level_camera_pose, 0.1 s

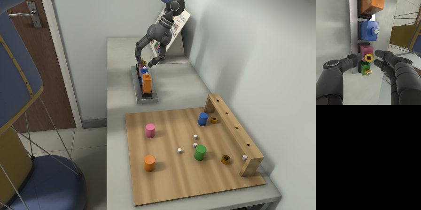R -34 425 863, -43 90 -8, -88 -44 -16, 33, tips 0 -28 176, 15 27 178, -15 27 178. Base. Camera 531, 3 62 78, 100 -5 0
R492606466457590492412456484033t500500500i500500500m500500500 B500500500

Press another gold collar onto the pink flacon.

hold
